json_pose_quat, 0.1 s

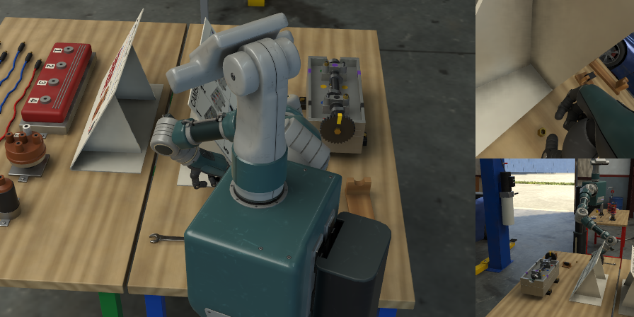R 394 -549 43, 0 0 -100, -78 -63 0, 12, tips 17 28 107, 18 66 108, 6 44 74, -10 40 66, -22 39 59. Base. Camera -229 708 1308, 31 -70 -64, -92 -40 0
{"arm": {"position": [0.394, -0.549, 0.043], "rotation": [0.002, 0.902, -0.432, 0.001], "gripper": 0.012, "thumb": [0.017, 0.028, 0.107], "index": [0.018, 0.066, 0.108], "middle": [0.006, 0.044, 0.074], "ring": [-0.010, 0.040, 0.066], "little": [-0.022, 0.039, 0.059]}, "base": [0.000, 0.000, 0.000]}

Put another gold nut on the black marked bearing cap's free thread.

{"arm": {"position": [0.393, -0.548, 0.020], "rotation": [0.002, 0.887, -0.462, 0.003], "thumb": [0.016, 0.028, 0.107], "little": [-0.021, 0.040, 0.059]}}
